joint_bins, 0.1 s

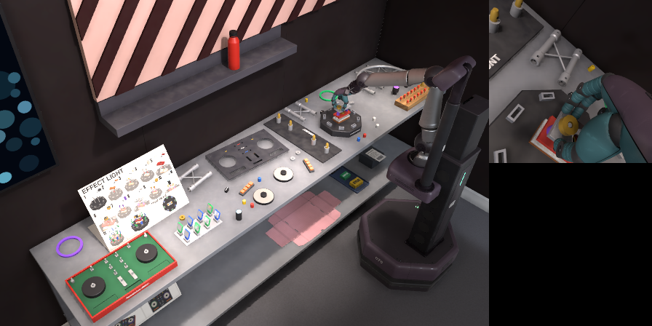R joints -5 9 7 104 -10 32 14, 539 94 139, -2 -1 -100, 100 7 -2, 33, tips 15 23 124, 24 70 125, 6 71 125, -10 40 66, -22 39 60. Torso joints 443. Base. Camera -721 1803 1588, 57 -48 -67, -64 -77 -1

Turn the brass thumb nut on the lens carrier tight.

149 134 145 122 153 138 79 88 128 128 128 128 128 128 128 128 128 128 128 128 128 128 128 128 128 128 128
